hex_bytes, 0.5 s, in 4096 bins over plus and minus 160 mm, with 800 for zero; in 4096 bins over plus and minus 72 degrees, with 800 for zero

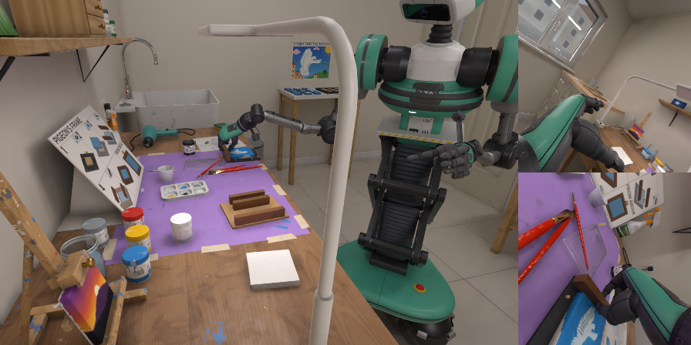R -138 437 1225, -18 86 48, -97 -6 -25, 2, tips 15 35 124, 16 60 125, 7 44 66, -10 40 59, -21 38 54. L 405 261 677, -98 12 -18, -13 35 93, 96, tips 15 12 123, 21 -106 124, 4 -106 125, -13 -107 122, -28 -104 102. Base. Camera 1223, 0 41 91, 100 -1 0

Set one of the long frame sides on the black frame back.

800800800800800800E8B7E66BB8597D49498608008008008008008007F780D7FE800800800800800800000800800800800800800800800800800800800800800800800800800
